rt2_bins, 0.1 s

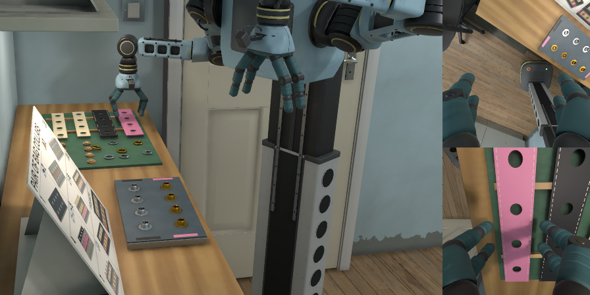R 88 -570 912, 0 0 -100, 87 -49 0, 65, tips 19 -40 131, 19 40 131, -19 41 131, -19 -41 131. L 431 289 1210, 0 0 -100, 0 -100 0, 112, tips 19 66 131, 19 -66 131, -19 -66 131, -19 66 131. Base. Camera 1281 969 1494, -69 -64 -34, -69 72 5

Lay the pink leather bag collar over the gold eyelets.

0 128 128 124 127 129 128 106 128 128 128 128 128 128 128 128 128 128 128 128 128 128 128 128 128 128 0 128 128 128 128 128 128 128 128 128 128 128 128 128 128 128
